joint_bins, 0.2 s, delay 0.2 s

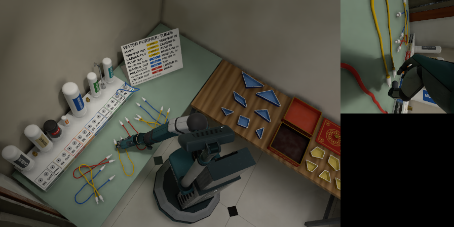R joints -60 15 135 -24 -56, 326 429 31, 66 15 -74, -21 98 1, 12, tips 17 28 106, 18 66 108, 6 43 73. Torso joints 480. Base. Camera -260 534 1580, 38 -26 -89, -37 -92 11

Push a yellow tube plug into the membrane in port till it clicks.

128 132 126 127 129 35 128 128 128 128 128 128 128 128 128 128 128 128 128
